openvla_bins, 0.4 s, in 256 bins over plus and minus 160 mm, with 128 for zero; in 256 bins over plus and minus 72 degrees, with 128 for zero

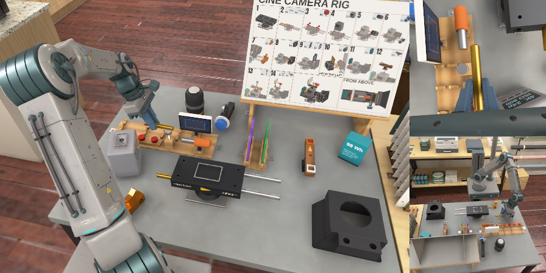R -167 -41 975, 37 71 60, -23 70 -68, 14. Base. Camera 795, -2 -71 -71

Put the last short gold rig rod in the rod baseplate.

134 195 114 127 130 125 0 128 128 128
